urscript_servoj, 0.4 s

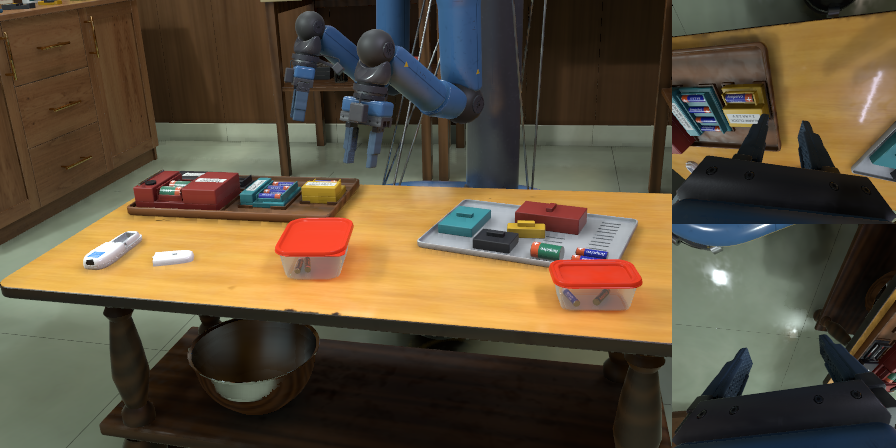R joints -24 -5 134 0 -113 31, 387 -79 103, 25 11 -96, 11 98 14, 94. L joints 30 -11 137 2 -113 16, 342 356 91, 22 9 -97, -69 71 -9, 42. Torso joints 298. Base. Camera 712 1750 505, -20 -91 -36, -97 24 -6
servoj([-0.4175, -0.0857, 2.3341, 0.0008, -1.9753, 0.5456]) # right
rq_move(0) # right
servoj([0.5155, -0.1893, 2.3983, 0.0340, -1.9708, 0.2845]) # left
rq_move(140) # left
set_torso([0.298])
set_base([0.000, 0.000, 0.0000])

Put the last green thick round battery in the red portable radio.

servoj([-0.4178, -0.0851, 2.3328, 0.0005, -1.9753, 0.5459]) # right
servoj([0.9136, -0.1205, 2.3088, 0.0442, -1.9774, -0.1306]) # left
rq_move(98) # left
set_base([0.000, 0.000, 0.0001])
